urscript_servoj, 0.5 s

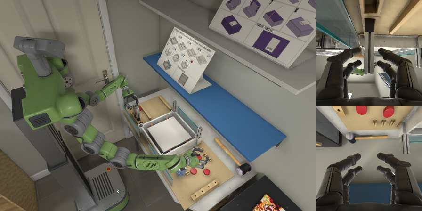R joints 45 14 28 67 64 -77 -115, 642 -535 228, 87 0 -50, 0 100 0, 37, tips 18 -27 146, 18 27 146, -18 27 146, -18 -27 147. L joints 22 1 42 52 113 -141 -132, 507 150 141, 2 -85 -53, 100 3 0, 40, tips 18 28 146, 18 -28 146, -18 -28 147, -18 28 146. Torso joints 766. Base. Camera 113 -908 1240, 36 61 -70, 86 -51 0
servoj([0.7772, 0.2476, 0.4849, 1.1777, 1.1126, -1.3472, -2.0050]) # right
rq_move(179) # right
set_thumb([0.018, -0.027, 0.146]) # right
set_index([0.018, 0.027, 0.146]) # right
set_middle([-0.018, 0.027, 0.146]) # right
set_ring([-0.018, -0.027, 0.147]) # right
servoj([0.3787, 0.0182, 0.7303, 0.9045, 1.9703, -2.4645, -2.3031]) # left
rq_move(173) # left
set_thumb([0.018, 0.028, 0.146]) # left
set_index([0.018, -0.028, 0.146]) # left
set_middle([-0.018, -0.028, 0.147]) # left
set_ring([-0.018, 0.028, 0.146]) # left
set_torso([0.766])
set_base([0.000, 0.000, 0.0000])

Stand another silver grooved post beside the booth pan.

set_middle([-0.018, 0.026, 0.146]) # right
servoj([0.3478, 0.0046, 0.7016, 0.9389, 1.9185, -2.3925, -2.3403]) # left
rq_move(178) # left
set_thumb([0.018, 0.026, 0.146]) # left
set_index([0.018, -0.026, 0.146]) # left
set_middle([-0.018, -0.025, 0.147]) # left
set_ring([-0.018, 0.026, 0.146]) # left
set_base([0.000, 0.000, 0.0001])
